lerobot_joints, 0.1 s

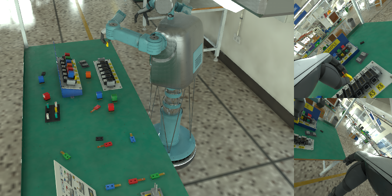R joints 62 74 -36 131 67 -87 49, 441 -320 1076, 0 0 -100, 100 0 0, 96, tips 15 -11 123, 21 104 124, 4 105 125. L joints 100 0 -92 74 60 -105 115, 556 15 1018, 0 -1 -100, -71 -71 1, 8, tips 15 -35 124, 21 -58 125, 4 -58 125. Torso joints 310. Base. Camera -619 1693 1993, 36 -72 -59, -89 -46 3
{"right_j1.pos": 61.8, "right_j2.pos": 74.0, "right_j3.pos": -36.3, "right_j4.pos": 130.6, "right_j5.pos": 66.8, "right_j6.pos": -86.9, "right_j7.pos": 48.6, "right_grip.pos": 100, "right_thumb_x.pos": 15.3, "right_thumb_y.pos": -10.9, "right_thumb_z.pos": 123.4, "right_index_x.pos": 21.3, "right_index_y.pos": 104.2, "right_index_z.pos": 124.3, "right_middle_x.pos": 4.0, "right_middle_y.pos": 105.2, "right_middle_z.pos": 125.2, "left_j1.pos": 99.5, "left_j2.pos": 0.2, "left_j3.pos": -92.4, "left_j4.pos": 74.0, "left_j5.pos": 60.1, "left_j6.pos": -105.0, "left_j7.pos": 114.6, "left_grip.pos": 8, "left_thumb_x.pos": 15.2, "left_thumb_y.pos": -35.1, "left_thumb_z.pos": 123.6, "left_index_x.pos": 21.1, "left_index_y.pos": -57.6, "left_index_z.pos": 125.0, "left_middle_x.pos": 3.7, "left_middle_y.pos": -57.7, "left_middle_z.pos": 125.0, "t1.pos": 309.8, "forward.pos": 0.0, "left.pos": 0.0, "turn_left.pos": 0.0}

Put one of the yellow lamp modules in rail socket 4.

{"right_j1.pos": 61.8, "right_j2.pos": 74.0, "right_j3.pos": -36.3, "right_j4.pos": 130.6, "right_j5.pos": 66.8, "right_j6.pos": -86.9, "right_j7.pos": 48.6, "right_grip.pos": 100, "right_thumb_x.pos": 14.7, "right_thumb_y.pos": -11.6, "right_thumb_z.pos": 123.2, "right_index_x.pos": 21.3, "right_index_y.pos": 104.3, "right_index_z.pos": 124.3, "right_middle_x.pos": 4.1, "right_middle_y.pos": 105.8, "right_middle_z.pos": 125.1, "left_j1.pos": 96.1, "left_j2.pos": -0.2, "left_j3.pos": -94.1, "left_j4.pos": 73.0, "left_j5.pos": 57.5, "left_j6.pos": -102.6, "left_j7.pos": 115.7, "left_grip.pos": 0, "left_thumb_x.pos": 16.1, "left_thumb_y.pos": -46.1, "left_thumb_z.pos": 120.2, "left_index_x.pos": 20.1, "left_index_y.pos": -51.3, "left_index_z.pos": 122.5, "left_middle_x.pos": 4.0, "left_middle_y.pos": -54.0, "left_middle_z.pos": 123.5, "t1.pos": 309.7, "forward.pos": 0.1, "left.pos": 0.1, "turn_left.pos": 0.0}
